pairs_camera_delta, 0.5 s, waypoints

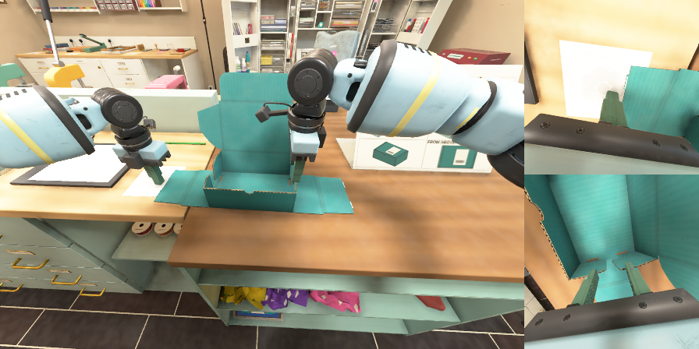R 83 -15 435, 0 69 72, 6 -72 69, 49. L -299 15 504, 1 74 67, 99 9 -12, 0. Base. Head 0 42. Camera 1221, 0 -74 -67

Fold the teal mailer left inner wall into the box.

R: position x=+1 y=+10 z=+9 rotation rx=-1.3 ry=+0.1 rz=-0.2 grip=+1 | L: position x=+9 y=+0 z=+1 rotation rx=-0.1 ry=+0.0 rz=+0.0 grip=+1 | head pan=+0.1 tilt=+0.0
